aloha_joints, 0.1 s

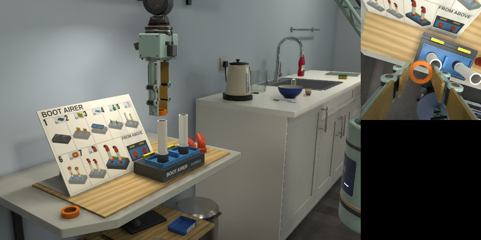R joints -2 33 106 2 41 -161, 763 35 269, 1 2 -100, -32 -95 -2, 50. Torso joints 179. Base. Camera 486 1211 518, 17 -96 -24, -99 -17 0
[-0.038, 0.567, 1.853, 0.032, 0.711, -2.801, 0.28, 0.179, 0.000, 0.000, 0.000]

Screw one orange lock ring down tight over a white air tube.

[-0.001, 0.583, 1.852, 0.001, 0.712, -2.828, 0.23, 0.179, 0.000, 0.000, 0.000]
